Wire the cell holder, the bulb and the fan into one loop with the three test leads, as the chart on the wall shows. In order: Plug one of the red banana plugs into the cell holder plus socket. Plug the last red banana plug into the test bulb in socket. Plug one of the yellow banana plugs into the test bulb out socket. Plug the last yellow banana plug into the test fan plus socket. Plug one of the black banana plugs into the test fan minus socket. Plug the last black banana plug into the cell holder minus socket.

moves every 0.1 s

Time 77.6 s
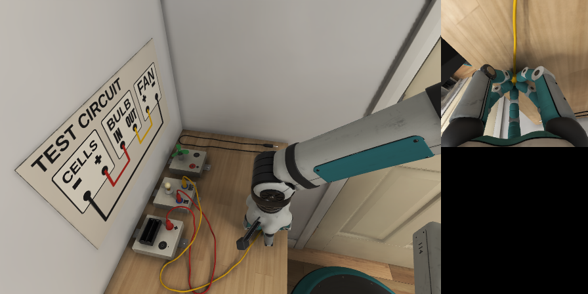C546 R528639316510599512505487599014t500483644i515497643m506508641r489514643l490497640e595512283

R501478519500492504500t500508497i488499495m497495497r506494496l503501499
R501483531501484507500t500505497i491497496m499497498r504496497l500500501
R501490534502479509500r505496496
R501496531504476510500
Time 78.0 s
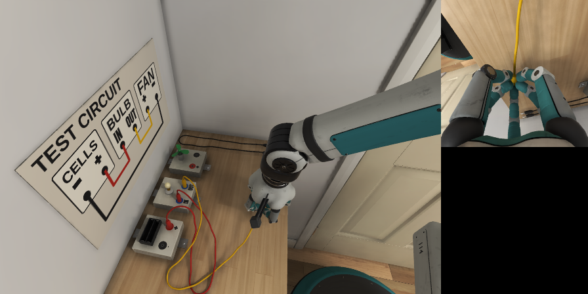C546 R527633328496599514482485597014t500482644i515496643m506508641r489514644l490497641e602509284

R501499528506475510500t500506497i491497496r505496497l501500500
R500499526508475510500t500507497i490497496r505495497l502500499
R499498524509475509500t500508496i488498494m498496498r506493495l504500497
R497498523510475507500t500510495i486498493m497495497r508492494l506501496
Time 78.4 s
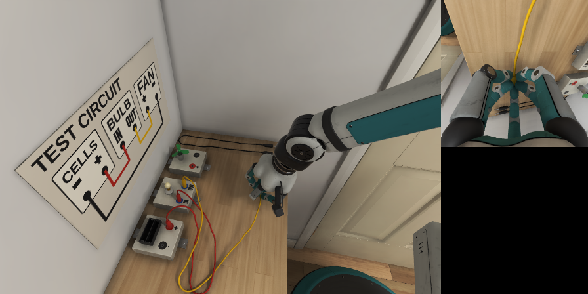C546 R526633339476595520451471582013t500482645i516496644m506507640r490514644l491497640e607508285

R494498522510474504500t500511494i484498492m497494496r508491493l506501496
R491498521510474501500t500506497i490496496m500499500r504496497l501500500
R488498520510474500500t500508496i488496495m499497499r506495496l502500499
R486497518510474499500t500509495i486497493m498496498r507493495l504501498
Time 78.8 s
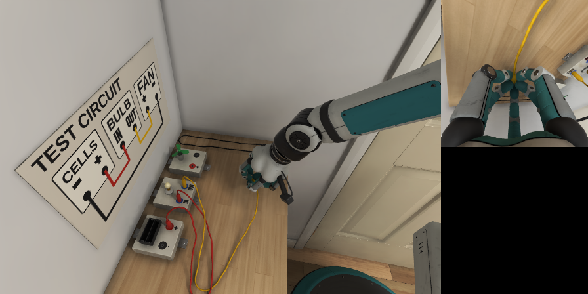C546 R521632348466591522425460553013t500482645i516495644m506507641r490514644l491496640e606509288

R484496516510474499500t500511494i484498491m497494496r508491493l506501496
R481495514510474499500
R480495512509474498500
R478495511508473498500i484497491
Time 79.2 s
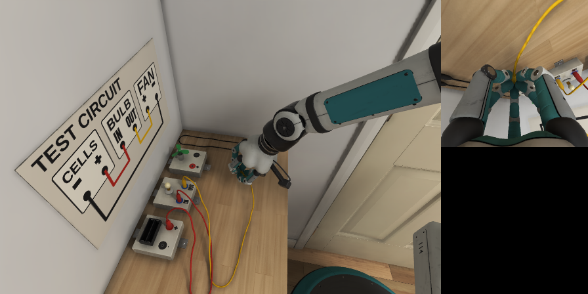C546 R512631353460590520411457515013t500482645i515496644m506506641r490514644l491496640e601511292

R476495510508473499500t500510494i486496492m498496497r506493494l503501498
R475495510508473499500t500509495i487496494m500498499r505495496l501501500
R473495510508474500500t500507496i489495495m501500500r503497497l499500501
R470497511507475500500t500509495i487496494m500498499r505495496l501501500
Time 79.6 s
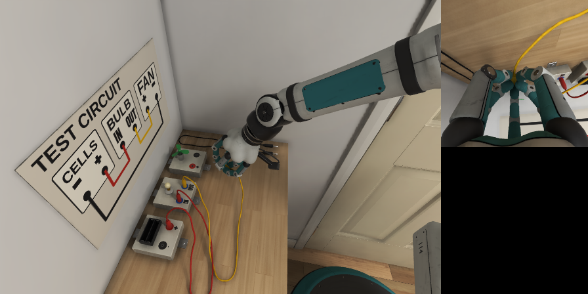C546 R500629357455588513412459475013t500482645i515495644m506507641r490514644l491496640e595514297

R468501511506479500500t500508496i489495495m501500500r503496497l499500500
R469505510505485500500
R475507507503492500500l500499500
R483507504t501509495i487495494m497498498r505494496l502501499
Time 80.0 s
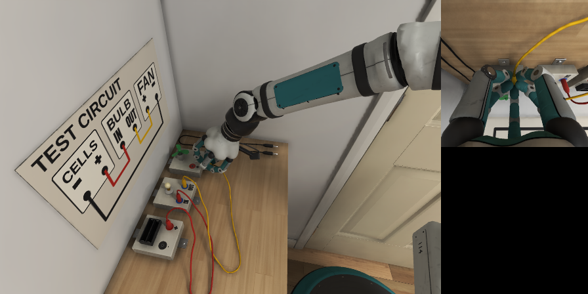C546 R487632361454588509418462457013t500482645i515495644m506507641r490514644l491496640e586521303

R492504501t501507496i489495495m498499499r504496497l501501500
Rt501507496m499500500l500501500
R502498500500500501500t501507496r503496497
Rt501507496
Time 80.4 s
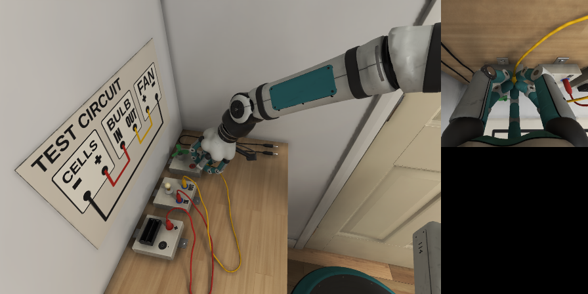C546 R486632361453588509419461457013t500482645i515495644m505507640r490514644l491497640e585522304

hold
R501500500t501505497i491495496m501501500r502497498l499500500
R501504500t501503498i495496498m503503502r500500499l497499502
R501508500t501502499i497496499m503504503r499501501l495498503
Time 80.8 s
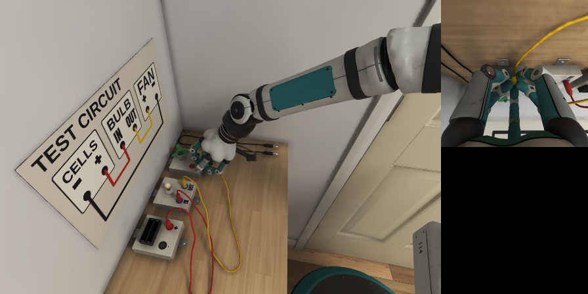C546 R486634361453588509419461457015t500481645i516495644m507508641r489514643l489496641e585522304

R501508500t501501499i498496500m503504503r499502501l494498503
R501507500t501500500i501497501m503505503r499502501l493498503
R501507500500500502500l495499502
R502509500501500503500i500497500r498502501
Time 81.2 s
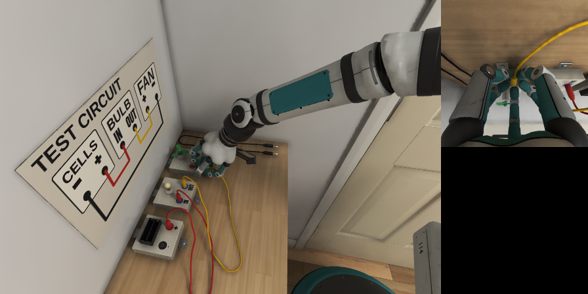C546 R486636361451587510420459457021t500481645i517493645m510513644r488516644l482494644e584523305

R502510500501500503500i499501500m500501500r500500501l499500501
R502511499500500503500
R502511499
Ri499501499m500499500l501499500
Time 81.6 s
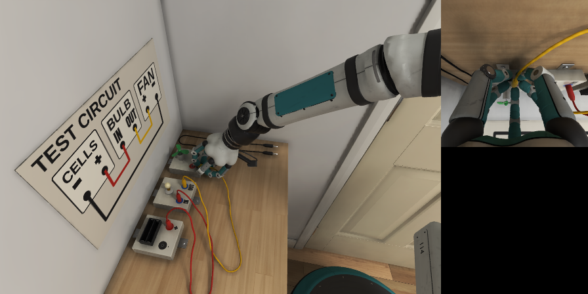C546 R486637361447584511422456456022t500481645i516495645m509514644r488518644l482496644e584523305

hold
hold
R500500501500500500500i501500500
hold
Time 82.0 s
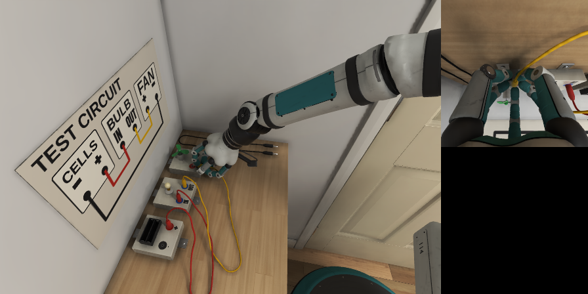C546 R486636361446583511422456456021t500481645i516495644m509513644r488517645l483494644e585523305

hold
Rm500501500
hold
hold
R502505498499500499500l499500501
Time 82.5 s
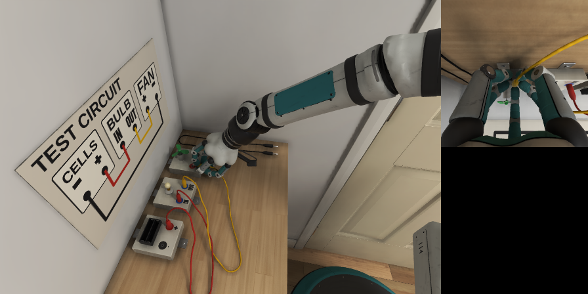C546 R486636361446584511422456456021t500481645i516495644m509513644r489517645l483494644e585523305

R502508497499500498500t500503499i497501499m499498499r502496499l502501499
R501506497
R501503498
R501500499499499498500
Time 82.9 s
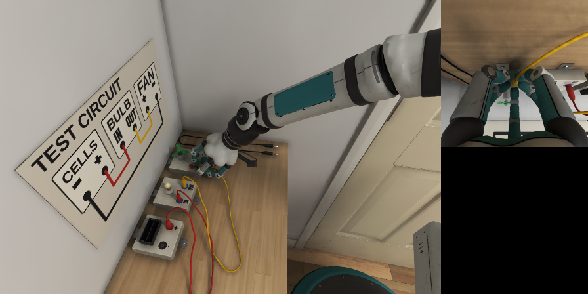C546 R486636361447584511421456456019t500483644i514495644m509512643r488517645l485495643e584523305

R502498499499499496500
R503496498498500494500
R504494498498500491500
R507493498497500488500i498501499m499499500r503496498l501501500
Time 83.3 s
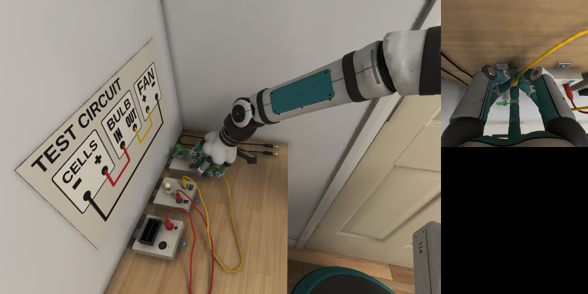C546 R487635360454588509418462457017t500484644i515495644m509512643r489515645l485495643e584523305

R510493498497500486500t500502499i497501498m498498499l503501499
R513494498497500484500r502497498
R513496497496500483500t500503499i495501497m498497498r503496497l504501498
R509500498496500482500t500503499i494502498m497496498r504494497l505502498
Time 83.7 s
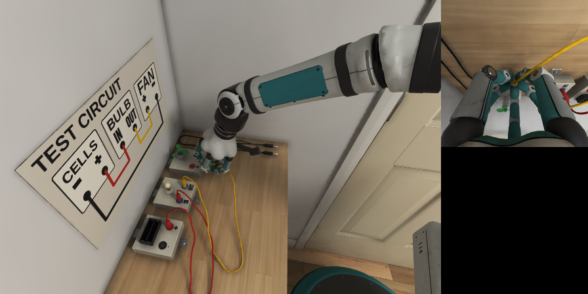C546 R492633359475597505412479458013t500485643i513496643m507510642r491513643l487495643e581525305

R505503499496500482500t500504498i493502497m497495497r504494496l506502497
R499504501497500489500t500504498i492502496m496494496r504494496l507503496
R494502502499500497500t500504498m496494497r504495497
R490499502502500506500t500503499i494502497m497495498r503496498l506502497
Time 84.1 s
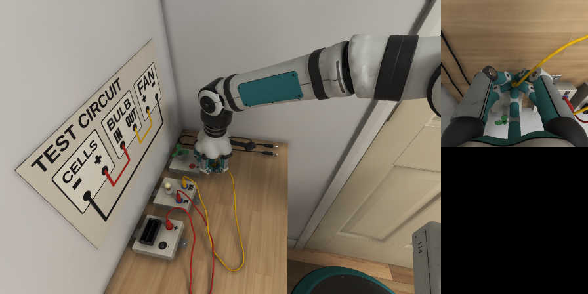C546 R492635360491600501409493459009t500486643i512496643m506509642r492511642l487496643e575531307

R489497502503500512500
R488495503503500513500t500504498i493502496m496494496r504495497l507503496
R487494504502500511500t500506498i490503495m495492495r505493496l509504495
R487496503502500508500t500504498i493502496m496495496r502497498l506503496
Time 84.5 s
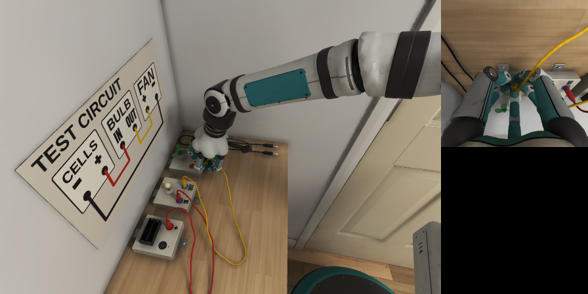C546 R486633361476597505411480458007t500487643i511497642m506508643r494509642l488496643e578528306

R490498503501500506500i494501497r502497498
R494499501501500504500t500504498i494501497m496494496l507503496
R498498501t500506497i492502496m495493495r504494496l509503495
R502496500t500508497i489503494m494491494r506492495l511504494
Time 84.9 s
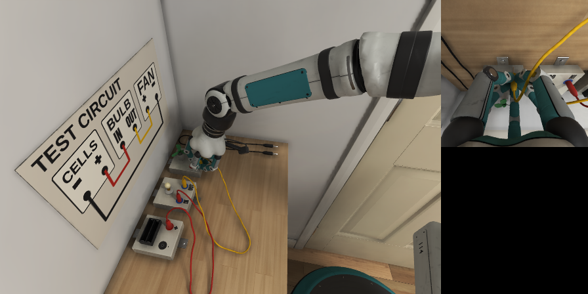C546 R483633361471595506412476458008t500486644i511497643m506509643r493510643l488496643e578528306

R504492500t500509495i487504492m493490492r507491493l513504492
R504486499500500500500
R502481500499500498500t500509495m493489492
R497482501499503497500
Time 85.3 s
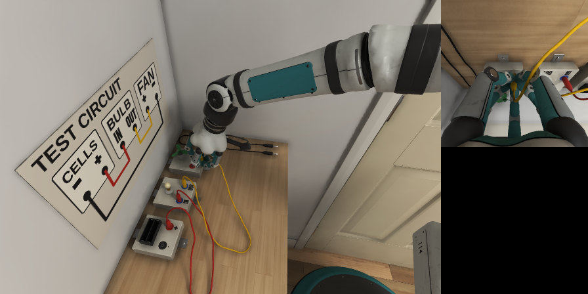C546 R484628361472596506412476458006t500487644i511497643m505509643r494509642l488496643e579526305

R492486502499506496500t500505498i493502496m496494496r503496497l507502496
R487491502499508495500
R485496503498508493500
R486500504497508491500m496493496
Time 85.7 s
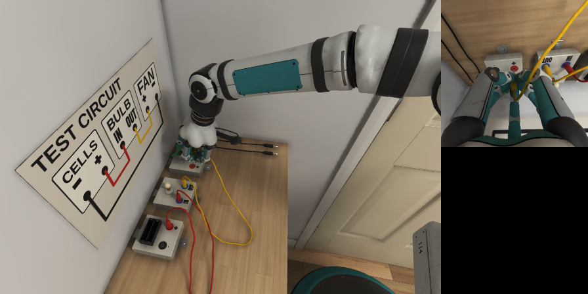C546 R479624362480598506407483468007t500487644i511497643m505509643r493509642l488496643e574531306

R489503504496507491500
R494502501497504494500
R499500500
hold
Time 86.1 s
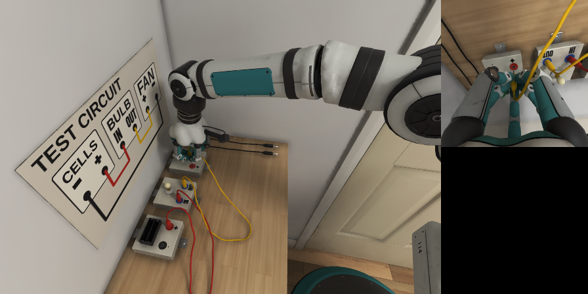C546 R476625363489599504404491475007t500487644i511497643m505509643r493510642l488496643e568539309

hold
hold
R504504499502500507500
R506507498503500513500
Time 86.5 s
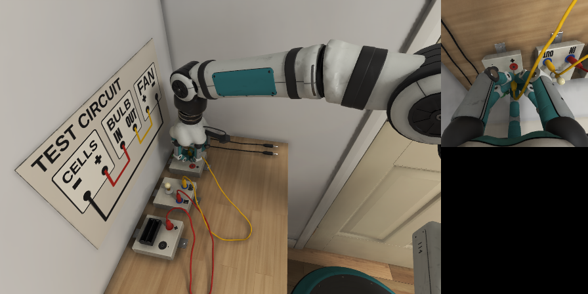C546 R476626363486599505404487475007t500487644i511497643m505509643r493510642l488496643e569537308

R507505499502500510500t500506496i491502495m495492495r504494496l509503495
R503504500t500508496i489503494m494491494r505493495l511503494
R500504501t500506497i492502496m496493496r503495497l508503496
R498503501
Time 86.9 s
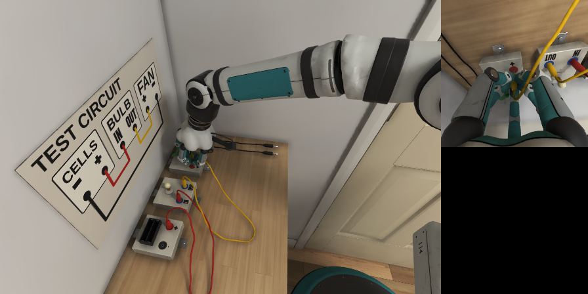C546 R477629362477597506406480474007t500487644i511497643m505509643r493509642l488496644e573533307

R498502501r504495497
R499503501
R501503500
R502504500
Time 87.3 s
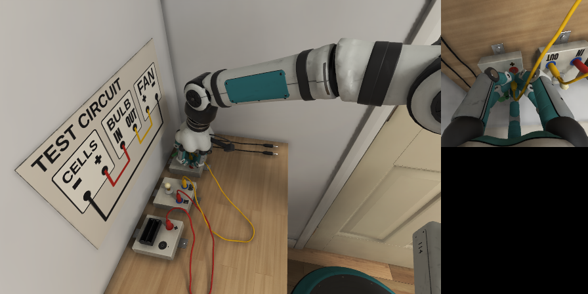C546 R476630363477597506405480474007t500487645i511497644m505509644r493510643l488496644e572534308

R502504500
R502504500t500507496i490502494m494491494r505493495l511503494
R502504500t500509495i488503493m493489492r506491494l513503492
Rt500510494i486504491m492488491r507490492l514504491
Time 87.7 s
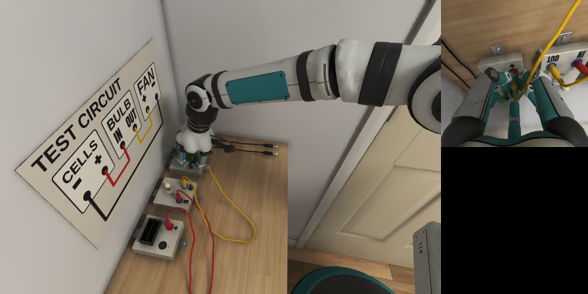C546 R477631363477597506406480474007t500487644i511497643m505509644r493510643l488496644e572534308

Rr507490493
hold
Ri487503492
hold
Rt500512493i483505489m491485488r509487490l518505488
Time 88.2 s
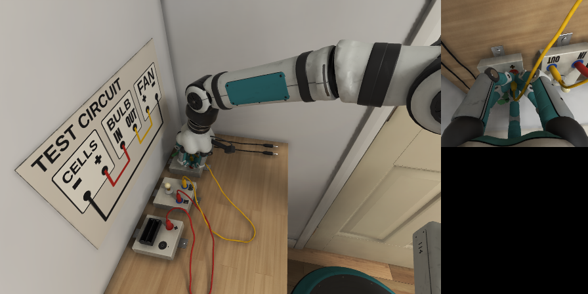C546 R477631363477597506406480474006t500488644i510498643m505509643r493509643l488496644e572534308

R501502500t500520486i473508478m484476478r516478480l528509478
R501505500t500523483i470509474m483474474r517476476l530509474
R501508500m483474474l530509474
R501511500l530509474
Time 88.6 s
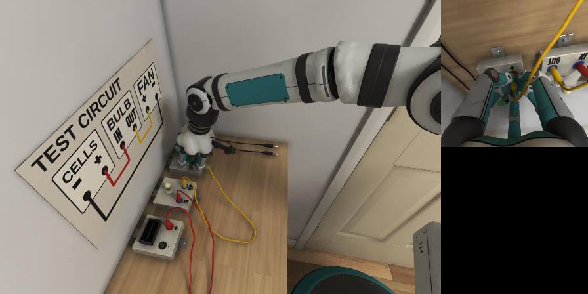C546 R477632363477597506406479474005t500488644i510498643m504509643r494508642l489497643e571534308

R501513500
R501514501
R501513501
R501512501
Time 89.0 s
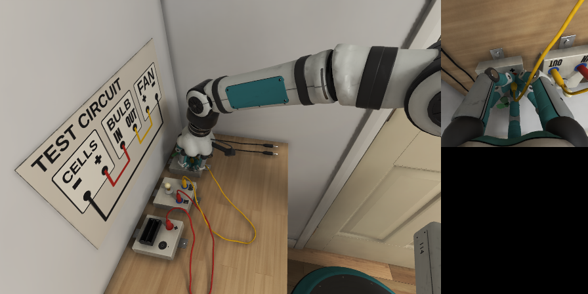C546 R477634363477597507406479474005t500489643i510498643m504509643r494509642l489497643e571535308

hold
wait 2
R501505500
R501498500
R501497501
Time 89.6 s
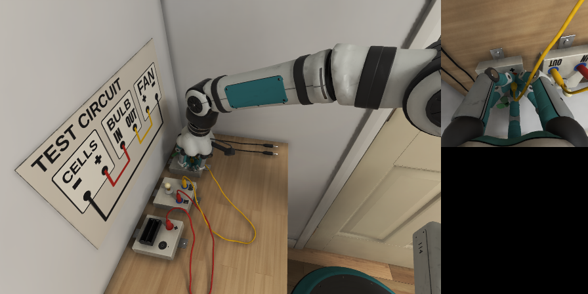C546 R477634363478597506405480474005t500488643i510498643m504509643r494508642l489497643e571535308

hold
Rt500520486i473508478m485476477r515479480l527508478
Rt500522484i470508474m483474474r517477476l530509474
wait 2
R501499500t500520486i473508477m485476477r515479479l527508477
R501500500t500510494i485504490m493487490r508489491l515504490
Rt500496501i503498501m504503501r498503502l498499501
Rt500491503i510496504m508508504r494508505l491497504
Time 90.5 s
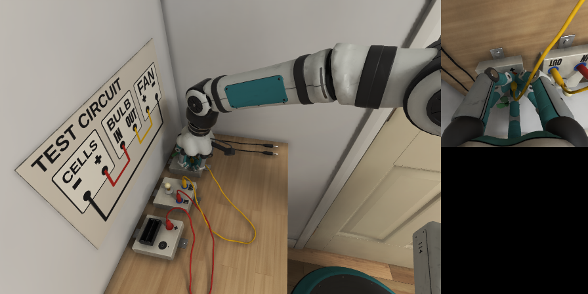C546 R477634363477597506405480474007t500487644i511498643m505509643r494509643l488497644e571535308

Rt500490503i511495504m509509504r493509505l490496504
Ri510495503l491496503
Rt500498501i504498501m503503501r498503501l497498501
R502499500t500499501
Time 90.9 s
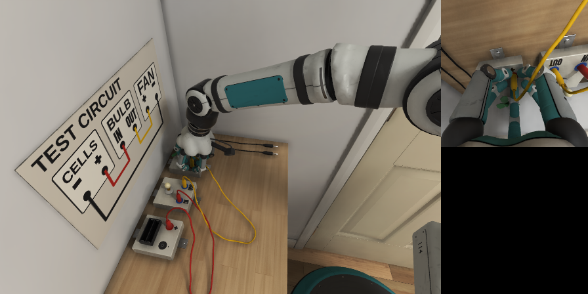C546 R477634363477597506406480474027t500479646i521493647m513518647r487518647l479493647e571535308

Ri499501499m499499499l501501499
hold
Ri499501500
Rt500498500
R501499500t500496500i501499500m501501500r499501499l499499500
R501495500m501502500l498499500
R502491500t500496501r499501500
